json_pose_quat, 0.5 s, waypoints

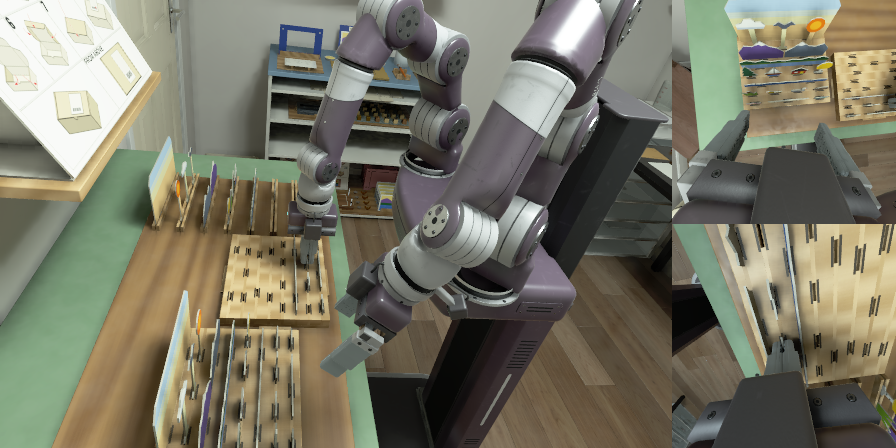R 326 -17 57, 0 -1 -100, 100 2 0, 4. L 301 318 205, 44 -11 -89, -24 -97 0, 94. Base. Camera 399 721 675, -13 -80 -58, -99 7 13
{"right": {"position": [0.326, -0.017, 0.057], "rotation": [0.003, 0.700, 0.714, -0.003], "gripper": 0.004}, "left": {"position": [0.301, 0.318, 0.205], "rotation": [0.028, 0.965, -0.119, 0.231], "gripper": 0.094}, "base": [0.000, 0.000, 0.000]}

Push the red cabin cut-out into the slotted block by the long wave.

{"right": {"position": [0.326, -0.017, 0.068], "rotation": [-0.005, 0.699, 0.715, 0.000], "gripper": 0.016}, "left": {"position": [0.302, 0.317, 0.205]}}
